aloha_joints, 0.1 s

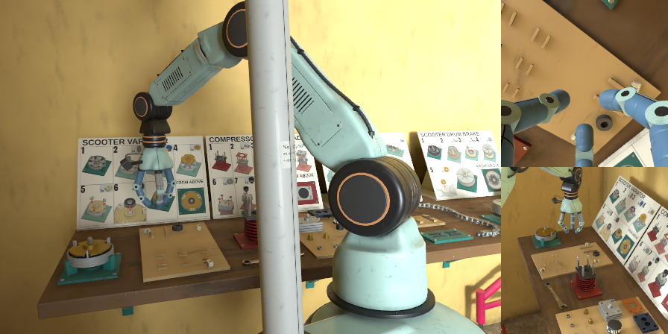R joints -27 30 83 -5 59 30, 484 254 129, 0 0 -100, 100 -1 0, 32, tips 0 -24 147, 21 12 147, -21 12 147. Torso joints 254. Base. Camera -444 421 411, 88 -42 -20, -43 -90 1
[-0.479, 0.525, 1.456, -0.083, 1.027, 0.528, 0.22, 0.000, -0.024, 0.147, 0.021, 0.012, 0.147, -0.021, 0.012, 0.147, 0.254, 0.000, 0.000, 0.000]

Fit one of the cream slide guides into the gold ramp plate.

[-0.389, 0.519, 1.480, -0.068, 1.003, 0.667, 0.22, 0.000, -0.024, 0.147, 0.021, 0.012, 0.147, -0.021, 0.012, 0.147, 0.254, 0.000, 0.000, 0.000]
